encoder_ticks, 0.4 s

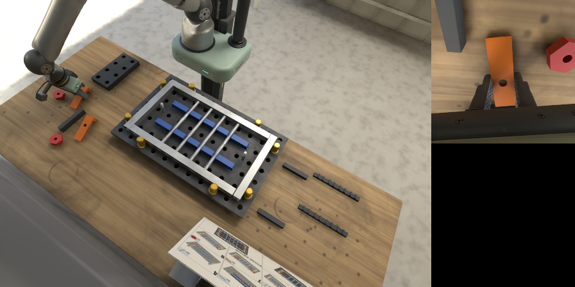R joints 24 48 9 83 -16 65 -20, 558 -196 23, -26 -5 -96, 20 -98 0, 30. Torso joints 521. Base. Camera 829 557 807, -44 -22 -87, -55 83 7
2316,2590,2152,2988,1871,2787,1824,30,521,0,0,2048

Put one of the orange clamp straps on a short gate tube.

2317,2555,2155,2978,1880,2832,1816,0,521,0,0,2048
